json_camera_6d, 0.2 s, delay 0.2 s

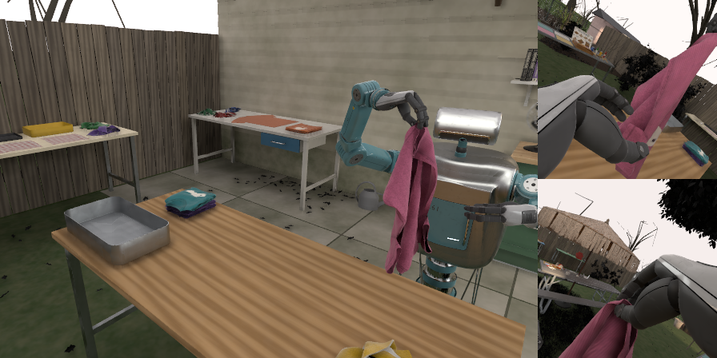R 404 -143 925, 40 86 -30, 11 -37 -92, 0, tips 16 41 123, 21 56 124, 4 56 124. L 565 82 954, -64 -6 76, 76 -14 63, 47, tips 15 -16 124, 21 -78 125, 4 -77 125. Base. Camera 1576, 2 -94 -34
{"right": {"position": [0.404, -0.143, 0.925], "rotation": [0.910, -0.336, 0.243, 0.108, -0.374, -0.921], "gripper": 0.000, "thumb": [0.016, 0.041, 0.123], "index": [0.021, 0.056, 0.124], "middle": [0.004, 0.056, 0.124]}, "left": {"position": [0.565, 0.082, 0.954], "rotation": [-0.065, -0.989, -0.134, 0.764, -0.135, 0.630], "gripper": 0.047, "thumb": [0.015, -0.016, 0.124], "index": [0.021, -0.078, 0.125], "middle": [0.004, -0.077, 0.125]}, "base": [0.000, 0.000, 0.000]}

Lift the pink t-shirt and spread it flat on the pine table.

{"right": {"position": [0.390, -0.145, 0.930], "rotation": [0.962, -0.267, 0.058, -0.049, -0.378, -0.925], "gripper": 0.000, "thumb": [0.016, 0.047, 0.120], "index": [0.021, 0.050, 0.122], "middle": [0.004, 0.056, 0.124]}, "left": {"position": [0.551, 0.085, 0.964], "rotation": [-0.068, -0.984, -0.163, 0.726, -0.161, 0.669], "gripper": 0.047, "thumb": [0.015, -0.016, 0.124], "index": [0.021, -0.077, 0.125], "middle": [0.004, -0.077, 0.125]}, "base": [0.000, 0.000, 0.000]}
